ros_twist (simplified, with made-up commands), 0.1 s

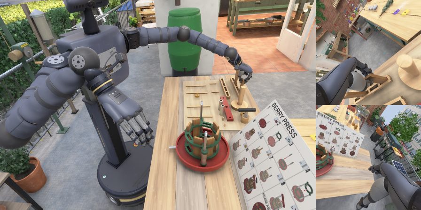R 538 -289 386, 0 0 -100, 100 0 0, 96, tips 15 -12 123, 21 106 124, 4 106 125, -13 107 122, -28 104 102. L 643 573 130, -9 15 -98, -86 -51 0, 5, tips 15 -37 124, 25 -56 126, 6 -58 125, -10 -40 62, -21 -39 56. Base. Camera 842 -534 745, -51 62 -59, 81 58 -10

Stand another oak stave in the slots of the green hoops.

right_twist: {linear: {x: 0.000, y: 0.000, z: 0.000}, angular: {x: 0.00, y: 0.00, z: 0.00}}
right_gripper: {position: 0.096}
right_thumb: {thumb_x: 0.000, thumb_y: 0.000, thumb_z: 0.000}
right_index: {index_x: 0.000, index_y: 0.000, index_z: 0.000}
right_middle: {middle_x: 0.000, middle_y: 0.000, middle_z: 0.000}
right_ring: {ring_x: 0.000, ring_y: 0.000, ring_z: 0.000}
right_little: {little_x: 0.000, little_y: 0.000, little_z: 0.000}
left_twist: {linear: {x: 0.000, y: 0.000, z: 0.000}, angular: {x: 0.00, y: 0.00, z: 0.00}}
left_gripper: {position: 0.000}
left_thumb: {thumb_x: 0.000, thumb_y: 0.000, thumb_z: 0.000}
left_index: {index_x: 0.000, index_y: 0.000, index_z: 0.000}
left_middle: {middle_x: 0.000, middle_y: 0.000, middle_z: 0.000}
left_ring: {ring_x: 0.001, ring_y: 0.001, ring_z: -0.020}
left_little: {little_x: 0.000, little_y: 0.000, little_z: 0.000}
cmd_vel: {linear: {x: 0.000, y: 0.000}, angular: {z: 0.00}}
